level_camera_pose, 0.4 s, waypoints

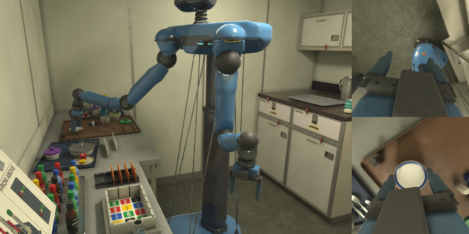R -652 521 1668, -18 98 0, -1 0 100, 87. L 269 580 957, 0 100 0, -88 0 47, 94. Base. Camera 1445, 0 26 96, 100 1 0
R337630667482598500499500600087 L567645489500600500412500547094 B500500500

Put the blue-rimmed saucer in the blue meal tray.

R339629632484598492455500589083
